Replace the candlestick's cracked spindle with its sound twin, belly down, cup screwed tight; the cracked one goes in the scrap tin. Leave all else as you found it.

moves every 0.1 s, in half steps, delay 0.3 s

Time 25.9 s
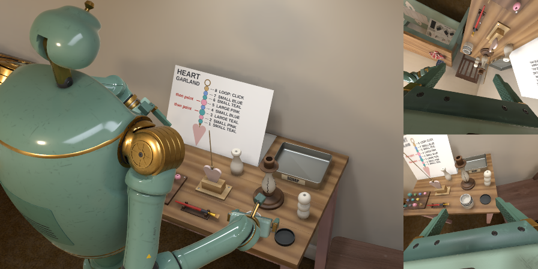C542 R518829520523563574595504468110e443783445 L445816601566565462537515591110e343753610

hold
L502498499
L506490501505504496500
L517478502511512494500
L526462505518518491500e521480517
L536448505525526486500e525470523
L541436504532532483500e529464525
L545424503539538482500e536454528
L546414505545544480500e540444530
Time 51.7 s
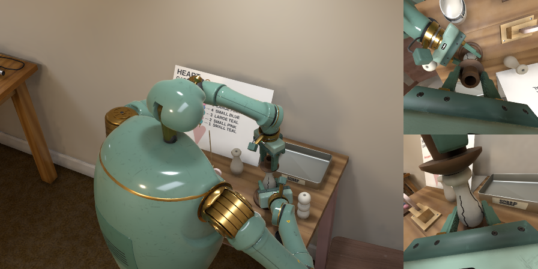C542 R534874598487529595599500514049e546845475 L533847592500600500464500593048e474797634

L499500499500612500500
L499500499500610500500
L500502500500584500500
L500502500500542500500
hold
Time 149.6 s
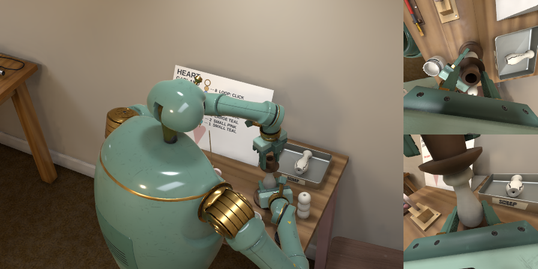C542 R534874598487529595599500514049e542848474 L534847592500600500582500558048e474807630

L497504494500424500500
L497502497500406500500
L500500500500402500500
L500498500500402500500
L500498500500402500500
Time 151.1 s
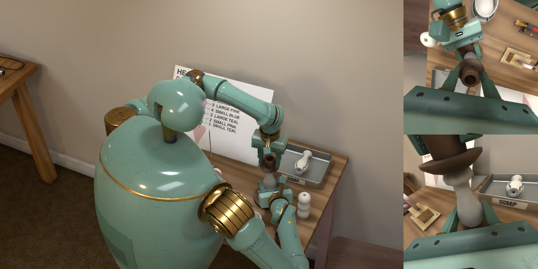C542 R534874598487529595599500514049e542848474 L533847592501600500405501533048e475788634

L500498500500500500460
L499498499500502500465
hold
L499498499500506500500
L499498499500538500500
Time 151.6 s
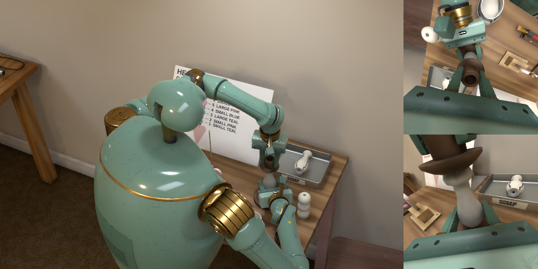C542 R534874598487529595599500514049e542848474 L533847592501600500405501531035e475787634

L499498499500578500500
L499500499499598501500
L500500497499602501500
L500500497500602500500
L500500497499602501500
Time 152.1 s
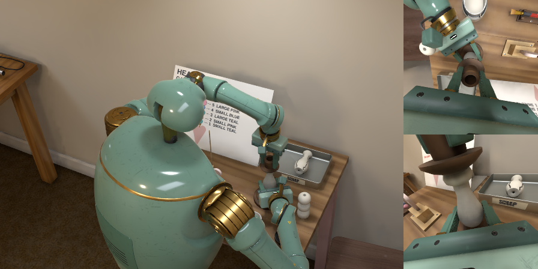C542 R534874598487529595599500514049e542848474 L533847592501600500431500572035e474792634

L500500497499604501500
L499500496497604500500
L499500496497604500500
L500500494499600501500
L500500494499586501500e501532487
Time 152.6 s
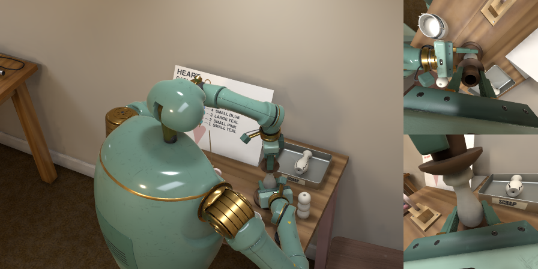C542 R534874598487529595599500514049e542848474 L533847592500600500519500598035e474799633

L500500494496566501500
L499500496496546501500
L497500494496532501500
L498500493499518501500
hold
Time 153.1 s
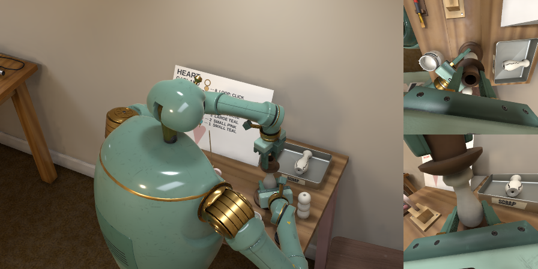C542 R534874598488529595599500513049e541848474 L534847592500600500576500565035e474806631

hold
hold
R500500500500500500500 L500500500500500500500
hold
hold
hold
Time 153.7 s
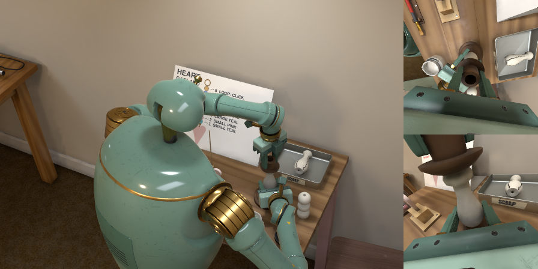C542 R534874598488529595599500513049e541849474 L534847592500600501580500559035e474806630

R499498499500500500527 L499500499500500500530
hold
hold
R500500500
L500498500
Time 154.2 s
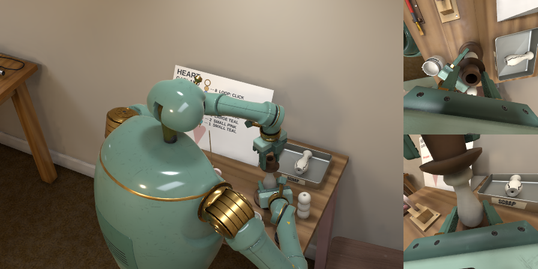C542 R534874598488529595599500513076e540849474 L534847592500600500581500559065e474806630

R501494487500498500500 L499480499499502501500
R501484467 L497450494
R505470446499498499500 L494424503500500497500
R509460431496500499500 L489408517503498494500
R506460433489502500500 L480412544507494490500
R505468449477504498503 L469430573511492486503
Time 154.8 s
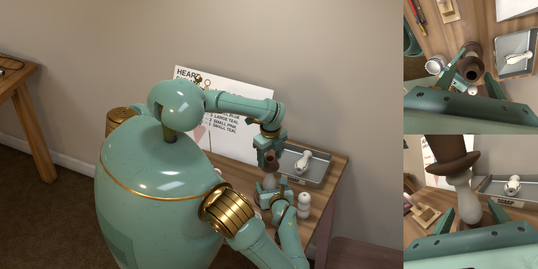C542 R535872593487529595599500514076e542846467 L533840592500600500581500558065e475799632

R505476463470506496500 L461448593514490483500
R508480469467508496500 L460454600515490481500
R506482470467508496500 L459456597517488480500
R506482470467508496500 L459456597517488480500e422498541
R505482474472508498500 L458456601517488480500
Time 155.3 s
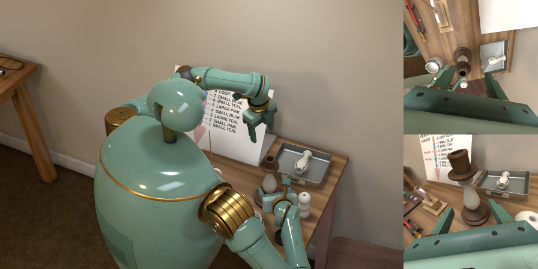C542 R537864579491546588599500510079e543841458 L526821609513599509576484563068e461787645

R502486480479506499500 L458458601517488480500
R501492487487502499500 L457458597517488480500
L458456596517490480500
L465460583514492483500
L472470567511492486500
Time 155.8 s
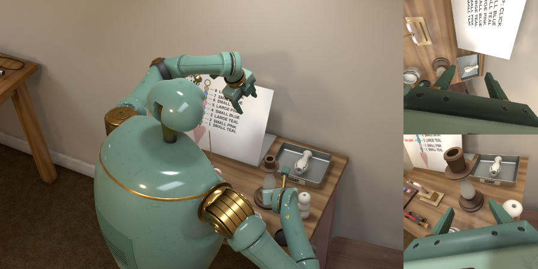C542 R538859572497566575600500504079e549837460 L515809636530592526563461567068e439787655

R500500500 L482482541508494491500
L493492516
hold
hold
hold
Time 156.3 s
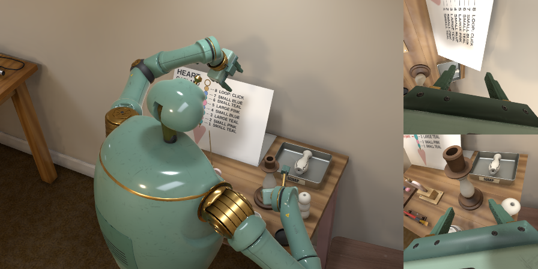C542 R538859572497567574600500504079e549837460 L508801653539584537553446566068e428790656

hold
L499498499
hold
hold
hold
